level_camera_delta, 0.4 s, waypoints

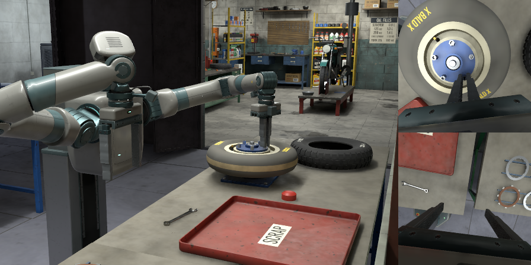R -199 343 1211, 0 100 0, -40 0 -92, 128. L 270 438 1920, 0 100 0, 79 0 61, 12. Base. Camera 1354, 0 20 98, 100 0 0

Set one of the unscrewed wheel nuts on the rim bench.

R500500500500500500500 L500499501500388500488 B500500500
